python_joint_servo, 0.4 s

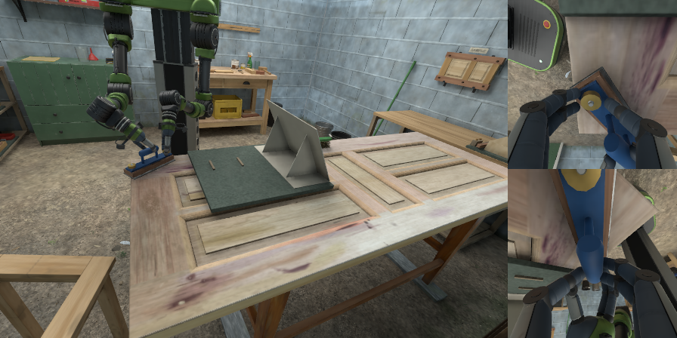R joints -17 35 66 50 -87 155, 567 79 888, -50 29 -82, -51 -86 0, 19, tips 0 -17 143, 12 20 146, -12 17 144. L joints -15 -1 118 -15 -78 -144, 499 119 852, 6 -16 -98, 94 34 0, 34, tips 0 26 145, 12 -25 147, -12 -25 147. Torso joints 584. Base. Camera 1484 500 1373, -86 4 -51, -2 99 10
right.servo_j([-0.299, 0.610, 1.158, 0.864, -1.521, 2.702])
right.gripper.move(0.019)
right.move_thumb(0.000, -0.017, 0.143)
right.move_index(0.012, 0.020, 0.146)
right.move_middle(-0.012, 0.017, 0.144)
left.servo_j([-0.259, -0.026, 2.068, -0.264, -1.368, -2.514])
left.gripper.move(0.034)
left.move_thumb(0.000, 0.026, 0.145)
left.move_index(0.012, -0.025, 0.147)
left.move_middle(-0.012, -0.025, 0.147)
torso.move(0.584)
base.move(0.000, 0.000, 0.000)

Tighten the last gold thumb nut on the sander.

right.servo_j([-0.300, 0.600, 1.145, 0.861, -1.505, 2.684])
right.gripper.move(0.004)
right.move_thumb(0.000, 0.009, 0.130)
right.move_index(0.012, -0.004, 0.136)
right.move_middle(-0.012, -0.002, 0.137)
left.servo_j([-0.312, -0.014, 2.054, -0.434, -1.455, -2.269])
left.gripper.move(0.035)
left.move_index(0.012, -0.026, 0.147)
torso.move(0.583)
